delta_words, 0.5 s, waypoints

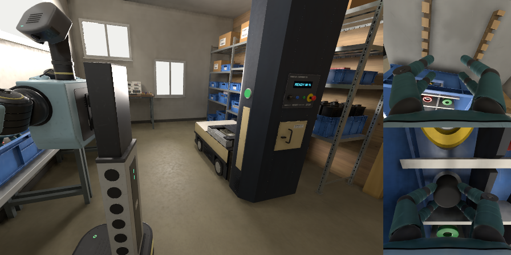R -823 362 674, 0 100 0, -95 0 -32, 35, tips 19 -25 130, 19 26 130, -19 24 130, -19 -24 130. L -854 229 207, 0 100 0, -87 0 -49, 47, tips 19 32 131, 19 -32 131, -19 -31 131, -19 32 130. Base. Camera 1220, 1 30 95, 100 -3 0

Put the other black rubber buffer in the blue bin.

R left 1 up 2 tipaway 0 open 7t500495500i500505500m500505500r500495500 L away 1 B500500500
